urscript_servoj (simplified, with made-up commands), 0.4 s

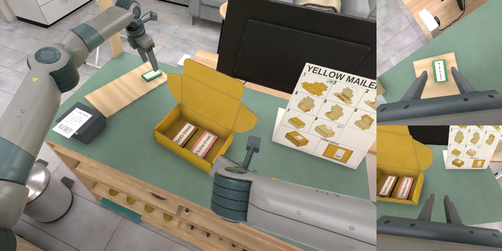R joints 126 24 -112 133 70 -75 111, 563 -71 953, 64 1 -77, 2 -100 0, 30. L joints 100 37 -102 34 104 -79 -18, 824 519 879, 24 -5 -97, -23 -97 0, 74. Torso joints 543. Base. Camera 247 -75 1490, 51 33 -79, 58 -81 4
right: servoj([2.1995, 0.4213, -1.9537, 2.3226, 1.2279, -1.3069, 1.9388])
right: rq_move(196)
left: servoj([1.7400, 0.6522, -1.7889, 0.5884, 1.8113, -1.3808, -0.3072])
left: rq_move(108)
set_torso([0.543])
set_base([0.000, 0.000, 0.0000])

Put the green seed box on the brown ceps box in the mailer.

right: servoj([2.1990, 0.4215, -1.9542, 2.3237, 1.2265, -1.3072, 1.9401])
left: servoj([1.6738, 0.6651, -1.8231, 0.6209, 1.8426, -1.2915, -0.3067])
set_base([0.000, 0.000, -0.0003])
